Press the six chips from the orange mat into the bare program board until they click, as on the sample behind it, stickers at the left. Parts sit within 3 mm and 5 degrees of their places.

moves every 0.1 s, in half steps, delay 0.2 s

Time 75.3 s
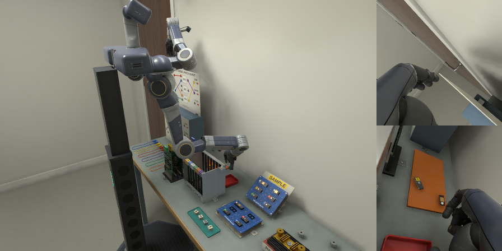C523 R548690545494600500481499598030t516516607i516578607m506544574r490540566l479539560e489630495 L476549668500600500519500402096t515512623i521394624m504394625r487393622l472396602e497543582

R471508542504464494500
R471508542504464494500
R469510542504466496500
R469512540504464496500
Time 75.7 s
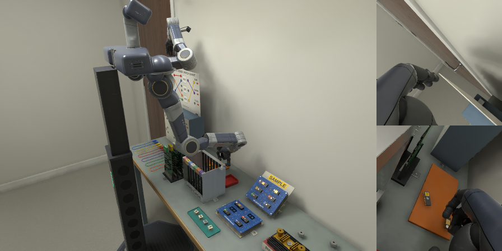C523 R543692555498600501454498589030t516516607i516578607m506544574r490540566l479539560e493628497 L476549668500600500519500402096t515512623i521394624m504394625r487393622l472396602e497543582

R468514538506464494500
R466516538506466494500
R464522536506466496500
R464526532506468496500
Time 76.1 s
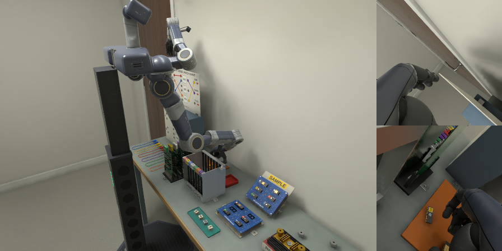C523 R536695565501600504432498573030t516516607i516578607m506544574r490540566l479539560e498627501 L476550668500600500519500402096t515512623i521394624m504394625r487393622l472396602e497543582

R470530524506476496500
R479534515506484496500
R488528507504490498500
hold
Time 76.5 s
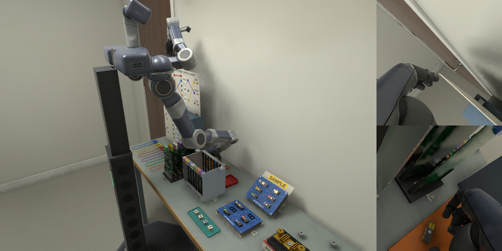C523 R529701572502600509416497555030t516516607i516578607m506544574r490540566l479539560e501625506 L476550668500600500519500402096t515512623i521394624m504394625r487393622l472396602e497543582

R498500498
hold
hold
hold
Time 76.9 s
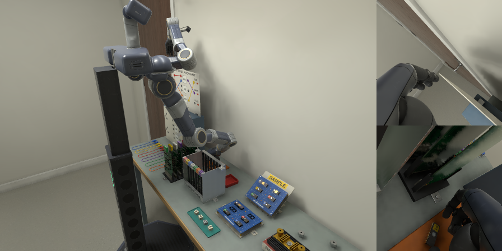C523 R528705573503599511414497551030t516516607i516578607m506544574r490540566l479539560e502624508 L476550668500600500519500402096t515512623i521394624m504394625r487393622l472396602e497543582

R500510502
R502522504
R500516502
hold
